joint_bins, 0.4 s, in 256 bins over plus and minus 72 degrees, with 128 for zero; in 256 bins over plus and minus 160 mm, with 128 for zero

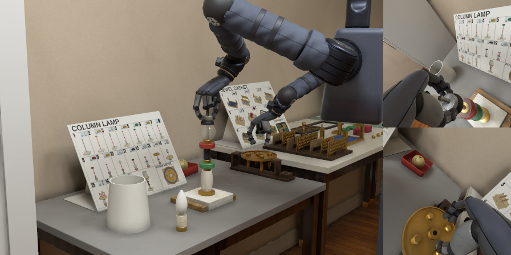R joints 75 72 -108 126 25 -60 88, 449 -296 132, 0 0 -100, 99 -15 0, 43, tips 15 18 125, 24 76 125, 6 76 125, -10 40 66, -21 39 60. L joints 118 20 -121 114 83 -90 141, 484 121 296, 0 0 -100, -61 -79 0, 25, tips 15 -27 124, 24 -67 125, 6 -67 125, -10 -40 62, -21 -40 56. Torso joints 729. Base. Camera -208 1562 560, 45 -87 -19, -89 -46 0

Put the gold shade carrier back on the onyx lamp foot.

128 128 128 128 128 128 128 116 128 128 128 128 128 128 128 128 128 128 128 128 128 128 128 133 155 121 148 94 170 62 28 128 128 128 128 128 128 128 128 128 128 127 125 128 128 126 128 128 128 128
